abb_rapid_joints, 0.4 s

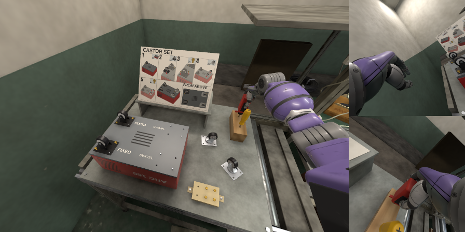R joints 48 47 -14 57 35 -59 17, 540 -555 176, 0 0 -100, 86 -50 0, 41, tips 15 18 124, 24 75 126, 6 73 126, -10 40 66. L joints -12 20 55 121 90 -56 -46, 340 430 306, 70 -12 -71, -70 12 -71, 18, tips 15 -30 125, 21 -64 125, 4 -63 126, -12 -63 122. Torso joints 527. Base. Head -15 45. Camera 97 -22 646, 68 -19 -71, -27 -96 0
T_ROB_R: MoveAbsJ [48.0,47.3,-13.7,56.8,35.3,-59.4,17.0], vmax, fine, tool0;
T_ROB_R: g_MoveTo 41.0;
T_ROB_R: Set_thumb [15.3,18.1,124.3];
T_ROB_R: Set_index [23.9,74.9,125.7];
T_ROB_R: Set_middle [5.9,73.2,125.6];
T_ROB_R: Set_ring [-9.7,40.3,66.5];
T_ROB_L: MoveAbsJ [-12.1,20.2,55.0,121.2,89.5,-55.7,-46.4], vmax, fine, tool0;
T_ROB_L: g_MoveTo 18.1;
T_ROB_L: Set_thumb [15.0,-30.4,124.5];
T_ROB_L: Set_index [20.6,-63.6,125.2];
T_ROB_L: Set_middle [3.6,-63.5,125.6];
T_ROB_L: Set_ring [-12.2,-63.2,121.8];
Set_torso [527.3];
Set_base [0.0,0.0,0.0];
Set_head [-15.4,45.1];

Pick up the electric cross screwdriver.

T_ROB_R: g_MoveTo 22.6;
T_ROB_R: Set_thumb [16.3,34.0,121.5];
T_ROB_R: Set_index [23.1,64.6,123.9];
T_ROB_R: Set_middle [5.7,64.9,122.6];
T_ROB_R: Set_ring [-9.7,40.4,64.5];
T_ROB_L: Set_thumb [15.0,-30.0,124.5];
T_ROB_L: Set_ring [-12.2,-63.3,121.9];
Set_base [-0.1,0.1,0.0];
